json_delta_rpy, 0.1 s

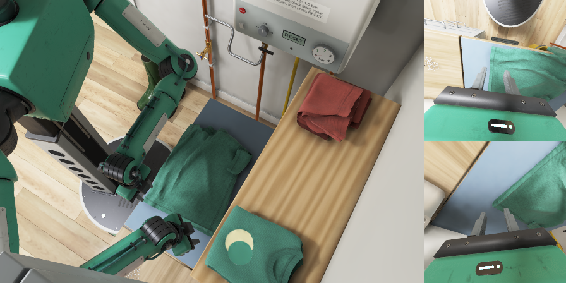R 503 -316 1009, 28 21 -94, -61 79 -1, 40. L 323 -215 1020, 9 -1 -100, 33 94 1, 40. Base. Camera 671 -475 2142, -14 38 -91, 98 21 -6

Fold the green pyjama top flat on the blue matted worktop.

{"right": {"position": {"x": -0.5, "y": -0.1, "z": 0.8}, "rotation": {"roll": -0.2, "pitch": 0.1, "yaw": 0.2}}, "left": {"position": {"x": 0.4, "y": 0.3, "z": 0.8}}}
